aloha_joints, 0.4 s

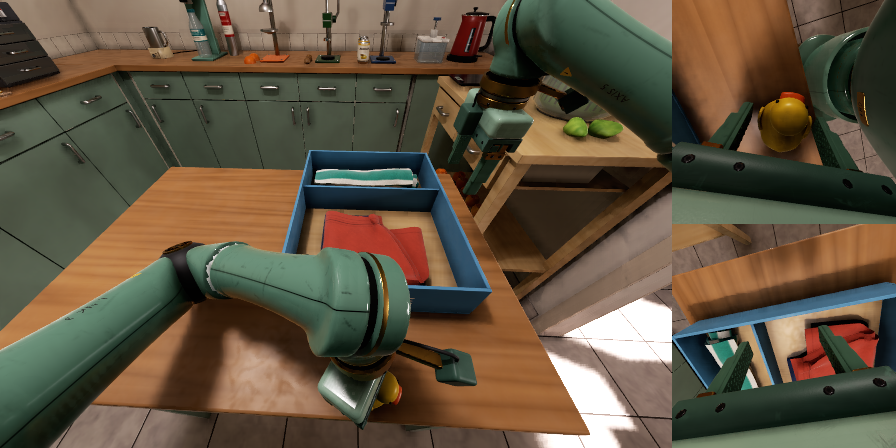R joints 112 36 -71 86 143 -140 13, 600 -211 166, 6 1 -100, -100 -2 -6, 80. L joints 79 4 -73 130 125 -134 48, 293 -44 21, -10 -19 -98, -87 49 -1, 72. Torso joints 163. Base. Head 3 46. Camera 232 4 394, 70 4 -72, 5 -100 0
[1.377, 0.076, -1.281, 2.268, 2.176, -2.345, 0.836, 0.66, 1.951, 0.625, -1.239, 1.502, 2.501, -2.447, 0.233, 0.73, 0.163, 0.000, 0.000, 0.000, 0.052, 0.798]

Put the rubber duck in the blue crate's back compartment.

[1.378, 0.075, -1.282, 2.268, 2.176, -2.343, 0.837, 0.57, 1.951, 0.625, -1.239, 1.502, 2.501, -2.446, 0.233, 0.73, 0.163, 0.000, 0.000, 0.000, 0.053, 0.798]
